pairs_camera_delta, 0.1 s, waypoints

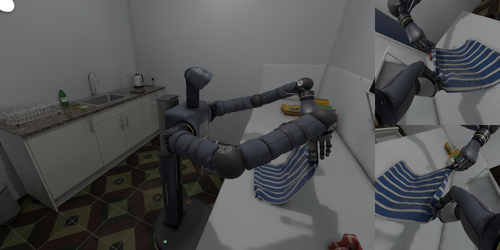R 490 125 659, 25 92 29, 47 -38 80, 0, tips 13 40 124, 20 45 124, 5 51 126, -12 47 122, -28 49 109. L 597 12 847, 25 92 29, 41 -37 83, 0, tips 15 -42 124, 22 -53 126, 3 -46 125, -12 -47 122, -28 -49 109. Base. Camera 1525, -1 -91 -41

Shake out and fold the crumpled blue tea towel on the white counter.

R: position x=+22 y=+22 z=+3 rotation rx=-1.5 ry=+1.5 rz=-2.1 thumb thumb_x=+6 thumb_y=+28 thumb_z=-13 index index_x=-1 index_y=-13 index_z=-6 middle middle_x=+0 middle_y=-9 middle_z=-4 ring ring_x=+0 ring_y=+0 ring_z=+0 little little_x=+0 little_y=+0 little_z=+0 | L: position x=+22 y=+21 z=+3 rotation rx=-1.3 ry=+0.7 rz=-2.2 thumb thumb_x=+5 thumb_y=-38 thumb_z=-22 index index_x=-5 index_y=+27 index_z=-13 middle middle_x=+3 middle_y=+10 middle_z=-6 ring ring_x=+0 ring_y=-1 ring_z=+0 little little_x=+0 little_y=-1 little_z=+0
